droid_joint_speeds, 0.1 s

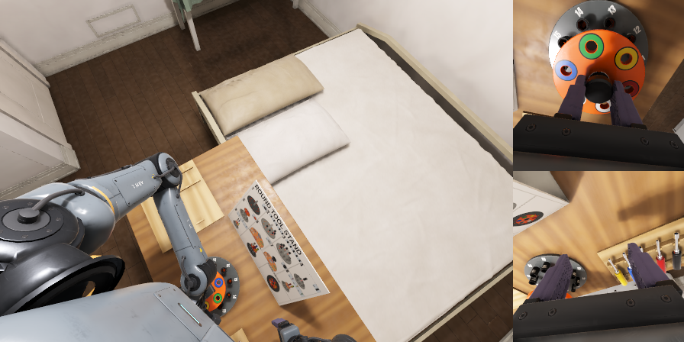R joints 43 49 -120 123 -36 -44 -1, 63 -173 171, -20 15 -97, -60 -80 0, 80. L joints 34 24 -126 115 -47 -70 -116, 5 110 142, 0 0 -100, -97 26 0, 37. Torso joints 746. Base. Camera 204 34 1013, 29 22 -93, 61 -79 0

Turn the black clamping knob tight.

[0.00, 0.00, 0.00, 0.00, 0.00, 0.00, 0.00, 0.15, 0.49, -0.65, -0.62, -0.03, -0.30, 0.34, -1.00, 0.63, 0.001, 0.000, 0.000, 0.00]
